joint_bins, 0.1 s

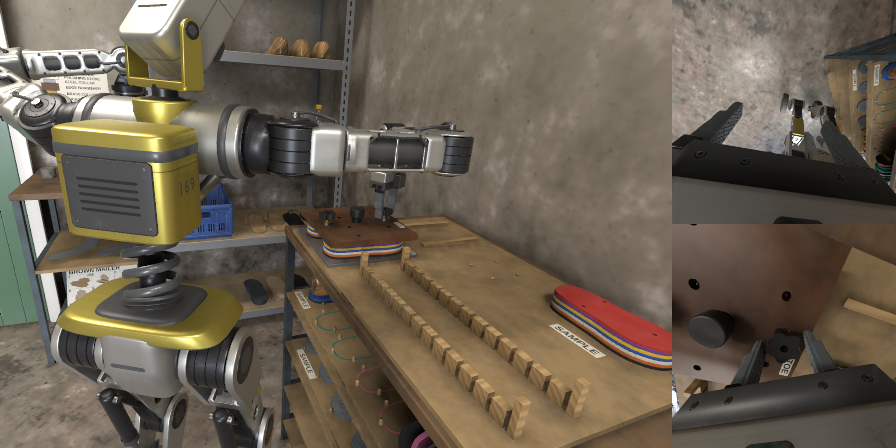R joints 88 70 -91 95 89 -88 145, 441 -389 100, 1 -1 -100, 87 -49 1, 53. L joints 130 68 -110 124 -68 97 -125, 331 269 235, 0 0 -100, 0 -100 0, 110. Torso joints 429. Base. Camera -613 -384 439, 93 11 -35, 15 -99 7

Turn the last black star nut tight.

128 128 128 128 128 127 128 124 128 128 128 128 128 128 128 255 128 128 128 128
